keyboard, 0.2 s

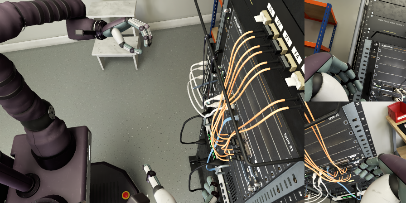R 6 504 131, -3 58 81, 94 29 -17, 114, tips 15 -24 137, 21 109 141, 4 109 141, -13 110 136, -28 111 118. L -85 581 570, 69 38 -61, -70 56 -45, 17, tips 16 -27 138, 21 -57 139, 4 -59 139, -12 -62 136, -27 -65 121. Camera 1803, -8 85 53, 100 9 0

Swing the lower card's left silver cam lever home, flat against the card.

L> d16 f11 s8 i4 e4 l3 z7 thumb -2 12 2 index 0 -7 2 middle 0 -4 1
